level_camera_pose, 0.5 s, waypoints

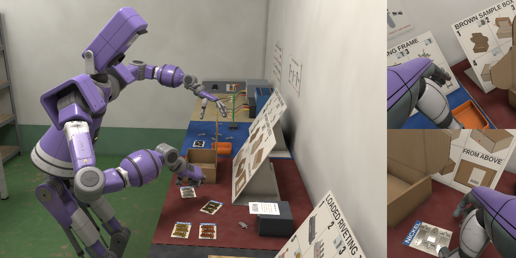R -14 707 1365, -10 90 41, 99 5 14, 41, tips 15 9 117, 15 85 118, 6 43 74, -10 40 66. L 98 574 1855, 10 95 -29, -96 17 24, 96, tips 15 12 123, 21 -106 124, 4 -106 125, -13 -107 122. Base. Camera 1586, 0 33 94, 100 0 0
R496677591490590541599505514041t500500500i500500500m500500500r500500500 L525644714510595471404517524096t500500500i500500500m500500500r500500500 B500500500

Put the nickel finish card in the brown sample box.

R494690600489590541599505515042t500498503i500502503m500500501 L524643714
